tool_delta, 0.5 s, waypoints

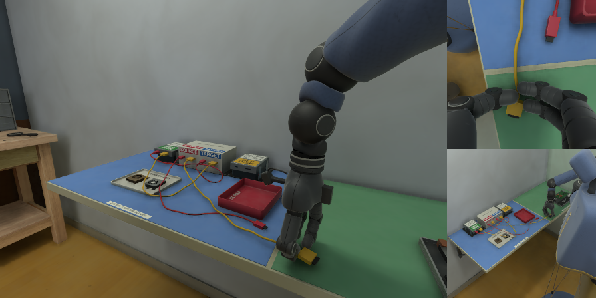R 157 317 395, 1 100 2, 61 -2 79, 2, tips 0 -17 158, 15 2 159, -15 13 160. Base. Camera 332, 0 26 97, 100 -2 0

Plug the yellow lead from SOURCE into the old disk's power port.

R571519432500501452498t500509495i500496498m500490496 B500500500
